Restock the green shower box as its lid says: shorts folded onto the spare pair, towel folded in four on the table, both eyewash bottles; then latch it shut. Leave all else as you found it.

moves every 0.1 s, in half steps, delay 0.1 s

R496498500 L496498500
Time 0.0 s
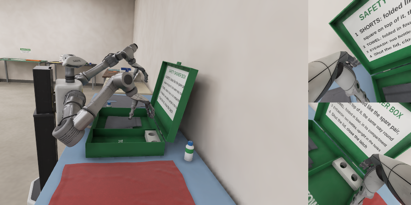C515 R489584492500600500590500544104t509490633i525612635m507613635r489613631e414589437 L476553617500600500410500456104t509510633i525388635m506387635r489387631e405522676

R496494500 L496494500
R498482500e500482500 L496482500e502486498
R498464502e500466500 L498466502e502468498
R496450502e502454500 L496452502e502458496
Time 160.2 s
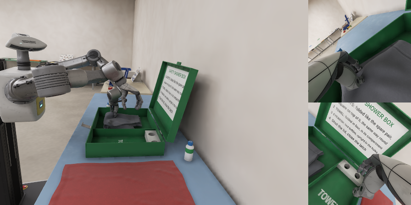C515 R475573497500600500594500534049t513518634i525583636m507583635r489584632e416527405 L434623593500600503519503402005t517458633i526437635m505437635r488443630e390515603

L499498524502506502500t505460478e497514522
L500500526502504500500t505460478e497514522
L499498522502504500500t505460477m500514494e499512516
Lt505460477e500508508
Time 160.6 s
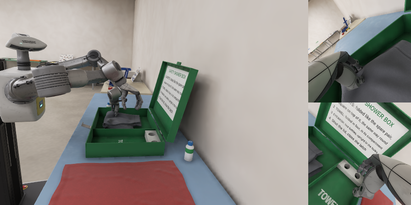C515 R475573498500600500594500534049t513518634i525583636m507583635r489584632e416527405 L435623598499600504516504401005t517458633i527438635m505437635r488443630e388516608

Lt505460477
L498500500t505460477
Lt505460477
Lt505460477
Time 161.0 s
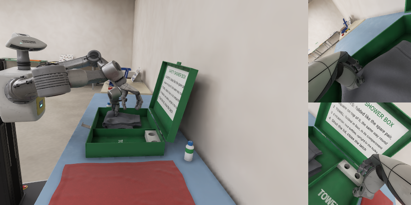C515 R475573497500600500594500534049t513518634i525583636m507583635r489584632e416527405 L435623599499600505515505401004t517458633i527438635m505437635r488443630e388517609

Lt505460477
L500498502t505460477
L504498504t505460477
L506498506498500498500t505460477
L506498506t505460477
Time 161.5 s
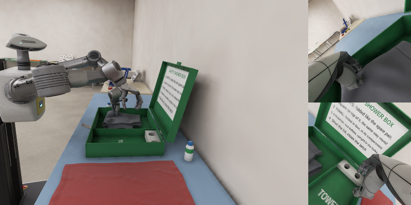C515 R475573498500600500594500534049t513518634i525583636m507583635r489584632e416527405 L435623599499600505515505401004t517458633i527438635m505437635r488443630e388517609

L504498504t504465483i494521491m501512495
L500498502498500500500t503473488i495517493m501510496r500502499
L498498500t503475490i498516494m501509497r500501500
Lt501486495i503511496m500504498r500497501
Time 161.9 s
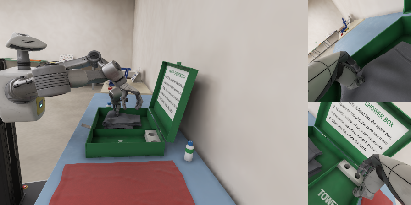C515 R475573498500600500594500534049t513518634i525583636m507583635r489584632e416527405 L437623600499600503515503401005t517458633i522437635m507438635r488444630e388518610

Lt499500500i501501500m500499500r500492501
L498498500t499505501i500497500m500497500r500492501
Lt499505500m500498500r500493500
Li500498500r500497500
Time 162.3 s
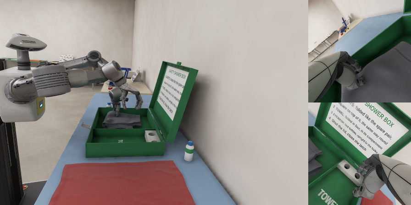C515 R475573498500600500594500534049t513518634i525583636m507583635r489584632e416527405 L437623600499600503515503401012t516463635i525436636m507435635r488436631e388518610

Lt500502500i500499500
hold
Lt500501500i500498500m500498500r500498500
Li500499500
L498496500t500502500i500497500m500497500r500497500
hold
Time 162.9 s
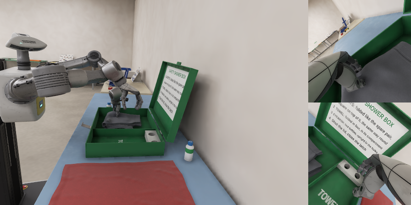C515 R475573498500600500594500534049t513518634i525583636m507583635r489584632e416527405 L437623600499600503515503401017t516466634i525433636m507433635r488432631e388517610

hold
Lt500501500
L496498500t500503500i500498500m500497500r500497500
hold
L498496500
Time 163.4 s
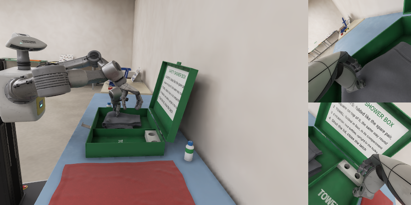C515 R475573498500600500594500534049t513518634i525583636m507583635r489584632e416527405 L437623599499600503515503401022t515468634i525430636m507430635r488430631e388517610

hold
Lt500502500i500498500m500499500r500499500
L498496500
L498492500t500502500i500498500m500498500r500498500
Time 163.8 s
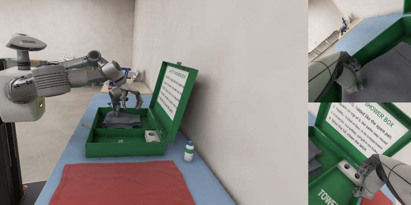C515 R475573498500600500594500534049t513518634i525583636m507583635r489584632e416527405 L437623599499600503515503401026t515471634i525428636m507428636r488427631e388517610

L498488500
L496482500t500502500i500499500m500498500r500498500
L496478500
L498474500t500502500i500498500m500498500r500498500
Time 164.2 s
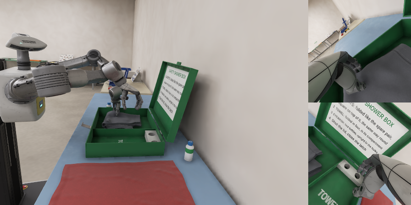C515 R475573498500600500594500534049t513518634i525583636m507583635r489584632e416527405 L437620599499600503515503401030t515472634i525426636m507426636r488425631e387516610

L498470500
L498468500t500502500i500498500m500498500r501498500
L498468502
L498466502500504500500t500502500i500498500m500498500r500498500
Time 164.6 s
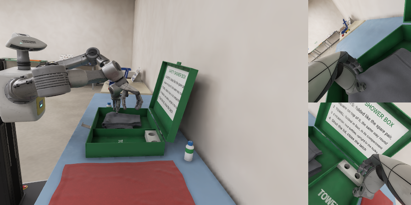C515 R475573498500600500594500534049t513518634i525583636m507583635r489584632e416527405 L437614599499600503515503401035t514475634i525424636m507424636r489423631e385512610

L498462502500512500500r500499500
L500458502498518500500t500502500i500498500r500498500
L502454502498518500500r500499500
L504452504498518500500t500502500i500498500m500498500r500498500
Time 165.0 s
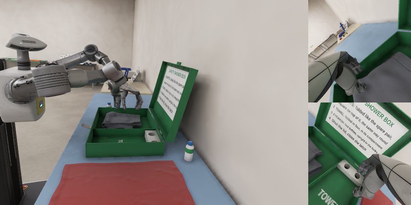C515 R475573498500600500594500534049t513518634i525583636m507583635r489584632e416527405 L438605599500600503505503400038t514476634i525422636m507422636r489421631e382507612

L506450504498518500500
L508450506498518498500t500502500i500498500m500498500r500498500
L508452506498518498500
L508456506498520500500t500502500m499498500
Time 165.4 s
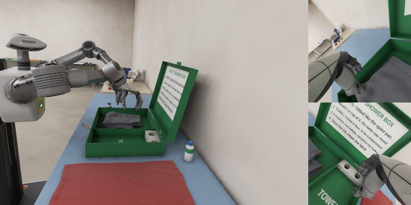C515 R475573498500600500594500534049t513518634i525583636m507583635r489584632e416527405 L440595600500600501492501400042t514478634i525420636m507420636r489419631e377501615

L506462504498524500500r500499500e480482509
L506466504498528500500i500499500e479482511
L506468506500530500500
L508470506500534500500t500501500r500499500
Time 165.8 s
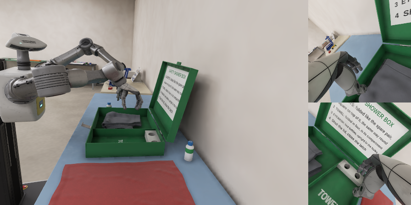C515 R475573497500600500594500534049t513518634i525583636m507583635r489584632e416527405 L442588600500600500473500404045t514480634i525419636m506418636r489418631e371496617

L508472506500534498500
L506472506500534498500
L506472506500534500500
L508474506498534500500t500501500i500499500m500499500
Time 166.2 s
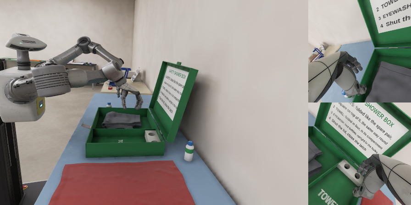C515 R475573498500600500594500534049t513518634i525583636m507583635r489584632e416527405 L444582601500600501449500414046t514480634i525418636m506418636r489417631e366493622

L510476507498534500500
L509478510500532500500r500499500
L508478508500532498500
L508480508500534498500t500501500i500499500
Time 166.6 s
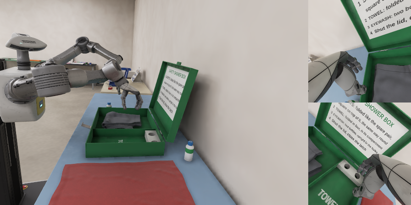C515 R475573498500600500594500534049t513518634i525583636m507583635r489584632e416527405 L446577603499600500430500429047t513481634i525417636m506417636r489417631e361493628

L510482507500534498500e483510525
L510484507498534498500m500499500r500499500e485512525
L510486507498534500500
L506490508500526500500
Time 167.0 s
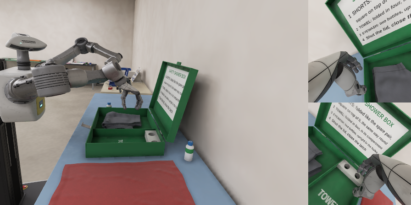C515 R475573498500600500594500534049t513518634i525583636m507583635r489584632e416527405 L449573604500600500414500449049t513482634i525417636m506417636r489416631e356495633

hold
L498498500498504498500
hold
hold
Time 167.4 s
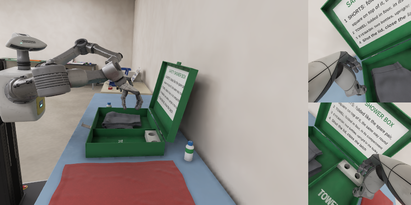C515 R475573498500600500594500534049t513518634i525583636m507583635r489584632e416527405 L450573604500600500409500458049t513482634i525417636m506416636r489416631e355497637

L498498502 B499498500
B498493500
B496486499
B494479499
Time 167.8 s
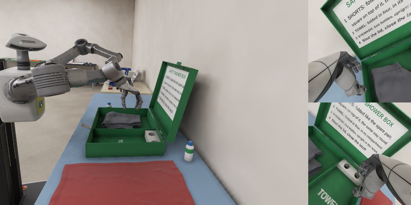C515 R475573496500600500594500534049t513518634i525583636m507583635r489584632e416527404 L450573603500600499410500457049t513482634i525417636m506416636r489416631e354497636

B491472499
B489465499
B487458498
B485452498
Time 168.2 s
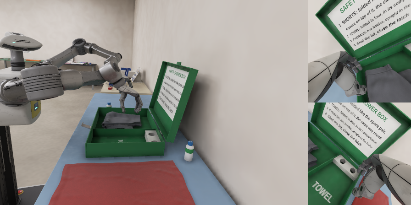C515 R475573484500600500594500534049t513518634i525583636m507583635r489584632e416527392 L451573591500600500409500458049t513482634i525417636m506416636r489416631e355497623

B484447498
L498498496 B483443498
B481439498
B480436497
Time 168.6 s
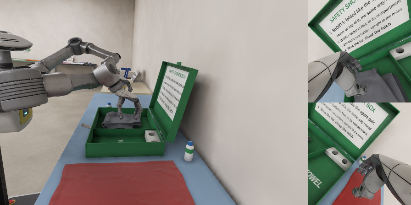C515 R477573456500600500594500533049t513518634i525583636m507583635r489584632e417527368 L453573563500600500409500458049t513482634i525417636m506416636r489416631e358497600

B479433497
B479431497
B478430497
B478431497
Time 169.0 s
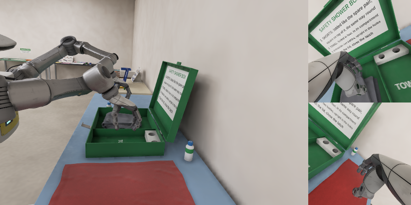C515 R477573428500600500595500533049t513518634i525583636m507583635r489584632e417527337 L455573536500600500409500459049t513482634i525417636m506416636r489416631e360497570

B479432498
B480433498
B480435497
B481439497
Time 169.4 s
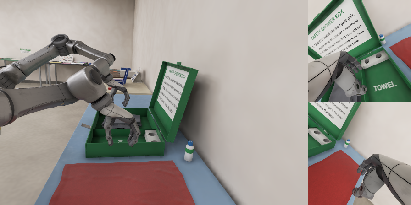C515 R479573392500600500595500532049t513518634i525583636m507583635r489584632e418527305 L457573500500600500408500460049t513482634i525417636m506416636r489416631e362497538

B482443498
B484448498
B485452498
B487458498
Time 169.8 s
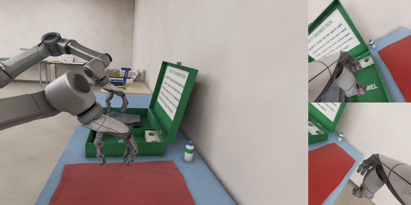C515 R479573366500600500595500531049t513518634i525583636m507583635r489584632e417527279 L458572474500600500408500460049t513482634i525417636m506416636r489416631e363497512

B489465499
B492472499
B494479499
B496486499
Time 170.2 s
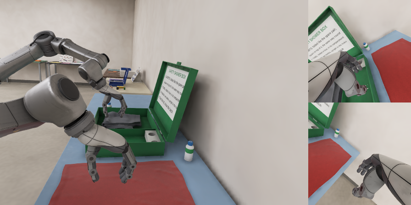C515 R479573350500600500595500531049t513518634i525583636m507583635r489584632e418527262 L459572458500600500408500461049t513482634i525417636m506416636r489416631e364497496

hold
hold
hold
hold
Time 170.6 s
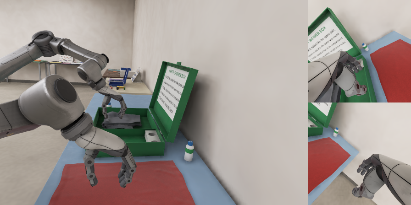C515 R480573348500600500595500531049t513518634i525583636m507583635r489584632e417527258 L459573456500600500408500461049t513482634i525417636m506416636r489416631e365497492

hold
R503514520500502500500 L509512489500502500500
R509528544500504500500 L519530487500506500500
R513538555500504498500 L525540487500508500500
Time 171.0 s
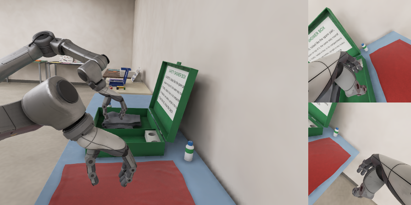C515 R480574349500600500595500530049t513518634i525583636m507583635r489584632e419527259 L460573455500600500408500461049t513482634i525417636m506416636r489416631e366497491

R511538553500504498500 L525538487500508498500
R507534550500504498500 L521536485500506498500
R507534546502504498500 L519534483500506498500
R506536542502504498500 L517536485500508498500
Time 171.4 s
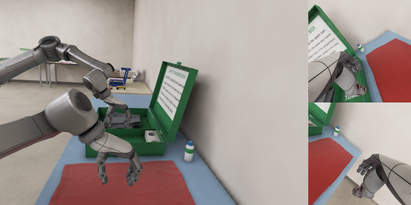C515 R483583362501600500596500527049t513518634i525583636m507583635r489584632e427532268 L466583451500600500406500467049t513482634i525417636m506416636r489416631e372502489

R508538542500504498500 L519536487500508498500
R506538540500504498500 L517538489500506498500
R506538536502504498500e524524541 L515538489500506498500
R506538532502504498500e520522533 L514538491500508498500
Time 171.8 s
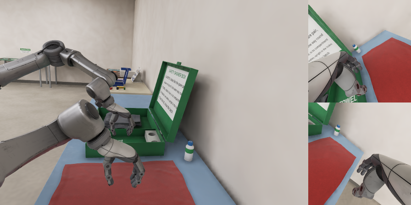C515 R485592370501600500597499524049t513518634i525583636m507583635r489584632e433537277 L471592449501600500404501472049t513482634i525417636m506416636r489416631e378507487

R506536530500504498500 L514538491500508498500
R504538528500504500500 L512540493500506498500e525526489
R503538526500504500500 L512538493500506498500
R505540520500504498500 L508538494500508498500
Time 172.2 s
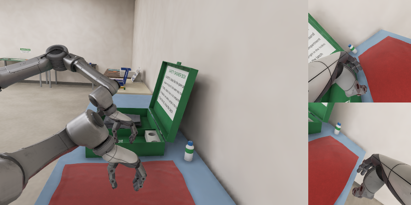C515 R487600377501600500598499521049t513518634i525583636m507583635r489584632e437542283 L474600447501600500403501477049t513482634i525417636m506416636r489416631e382512486

R503540518502504498500 L506540496500508498500
R503540516 L506540498
R503542512500502498500 L504542500500502500500
R503542512 L504542500
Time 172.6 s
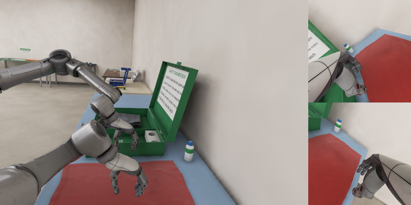C515 R488609380502600501598498518049t513518634i525583636m507583635r489584632e440548288 L476609446502600500402502481049t513482634i525417636m506416636r489416631e386518485

R503544512 L504546498
R501544510e507526518 L504544498
R500544508 L502542500
R500538506 L500538498
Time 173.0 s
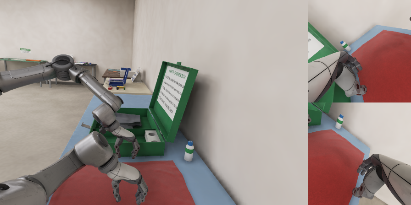C515 R489620383502600500598498518049t513518634i525583636m507583635r489584632e441554291 L478619446501600500402501482049t513482634i525417636m506416636r489416631e389524484

R498534504 L500536500
R498530500 L500530500
R498526500 L498526500
R498524500 L496524500
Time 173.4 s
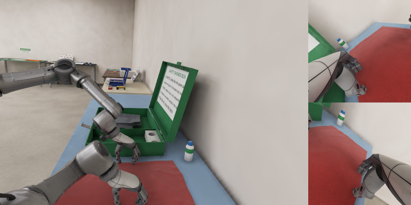C515 R490627383503600500598497518049t513518634i525583636m507583635r489584632e441559292 L478627445502600500402501482049t513482634i525417636m506416636r489416631e392528482

R496522500 L496522500
R498518500 L498518500
R498514500 L498514500
L496508500
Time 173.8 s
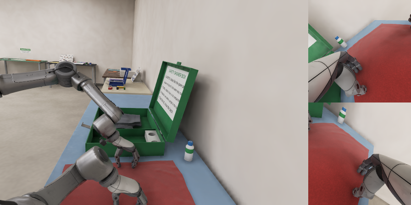C515 R490631383503600501598497518049t513518634i525583636m507583635r489584632e441563293 L478632445502600500402502482049t513482634i525417636m506416636r489416631e393531482

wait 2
R498506500 Lt500501500i500500499m501500499
Rt500502500i500498500m500499500r500498500 Lt500499500i500502499m501502499r500502500
Rt500505500r500495500 Lt500495500i500504500r500505500
Rt501511498i499495499m500498499r500494500 Lt501486498i499509499m500504500r500507500
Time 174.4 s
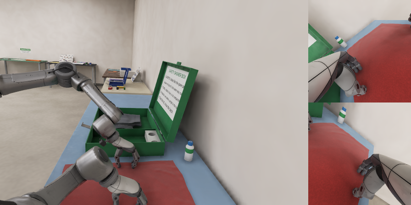C515 R489631383503600500598497518049t513518634i525583636m507583635r489584632e441563293 L478632445502600500402502482049t513481634i525417635m507416635r489416631e393532482

Rt502522496i499489498m500495499 Lt502472494i499515498m499508499r500505500
Rt503531491i499484496m500491498 Lt504464488i498521495m499511498r500504500
Rt502524493i499487497r500498500 Lt502477493i499514497m500509499r500505500
Rt499508498i499493499m500495500r500495500 Lt499497500i500506499m500506500r500507500
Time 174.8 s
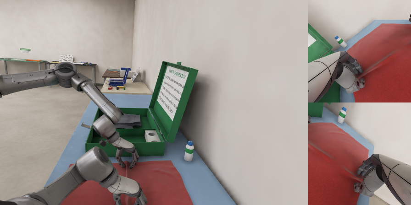C515 R490632384503600500598497518022t517538631i524573634m507578634r489578632e441563293 L478632445502600500402502482012t518456629i524432633m506425634r489423631e393532482

Rt497495503i500499501r500494500 Lt497506504i500501501m500502501r500507500
Rt497491504i500501501r500494500 Lt497508504m500502501r500506500
Rt497492503m500499501 Lt498507503i500500501r500504500
Rt498492503i500503501m500501501r500500499 Lt498507502i501497501m500499501r500499500
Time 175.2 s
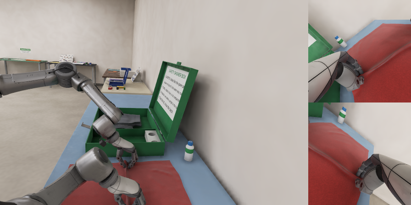C515 R490632384503600501598497518012t518542630i524568633m507573633r489572632e441563293 L478632445502600500402502482009t518457631i524435634m506430634r489431631e393532482

Rt498489503i501506502m500503502r500504500 Lt498512502i501492501m500495501r500494500
Rt497486503i501508502m500504502r500507500 Lt497515502i501489501m500493501r500490500
Rt498487502i501507501m500504501 Lt498514502i500490501m500493501
Rt498488502i500505501m500504501 Lt498511501i500493501m500495501
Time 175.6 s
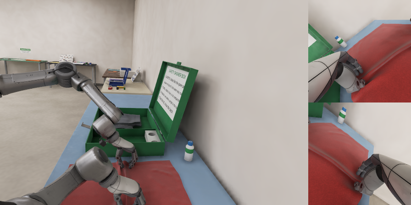C515 R489632384503600501598497518024t516533633i525573635m507574635r489574631e441563293 L478632445502600500402502482024t516467633i525428635m506427635r489427631e393532482

R498506498t498490501i500504500 Lt499509501i500495501m500496501
Rt498491501
Rt499497501i500498500m500499500r500498500 Lt500502500i500499500m500501500r500502500
Rt500504500i500497500r500495500 Lt500496500i500502500m500501500r500504500
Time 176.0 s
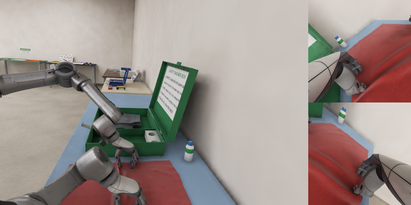C515 R490632384503600501598497518036t514526634i525578635m507577635r489577631e441563293 L478632445502600500402502482037t514476634i525422635m506423635r489423631e393532482

Rt501514497i499492499m500496499r500495500 Lt501485497i500508498m500504499r500505500
Rt503528491i499485496m500492497r500496500 L498504502502500498500t503471491i499516496m500508497
Rt504538484i498479493m500488496r500497500 Lt505459482i498523492m500513495r500503500
Rt503531485i498481493m500489497r500497500 Lt503468484i498520493m500512496r500503500
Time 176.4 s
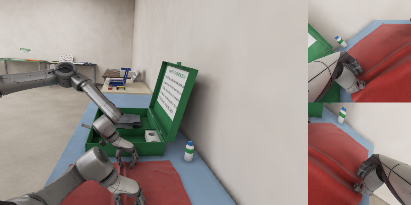C515 R489632383503600501598497518017t517538631i524570634m507573634r489572631e441563293 L478632446502600500402502482017t517462631i524430634m506427634r489427631e393532482

Rt501522489i498484494m499492498r500497500 Lt501479489m500509498r500504500
R496500498500500498500t501521489m499493498r500497500 Lt501479489i498517494r500504500
Rt502522489i499482494m499492498r500496500 Lt502478489i498518494m499507499r500504500
Rt502522489m500492498r500496500 Lt502477488i498520493m499508498r500504500
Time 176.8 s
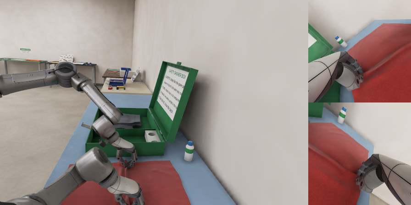C515 R489632383504600501598496518000t519550628i523566633m506566633r489569631e441564293 L478632446503600501402503482000t519450628i524435633m507435632r489432631e393532481

Rt502524487i498480492m500491497 Lt502476487m500509497r500504500
Rt502525487i497479492m500490497r500497500 L498500500500500498500t502476487i498521492m500509497r500504500
Rt502525485i497478491 Lt502475486i498522491m500509497
R498502500500500500500t503526485i498477491m500489496r500498500 Lt503473485i497523491m499510497r500502500
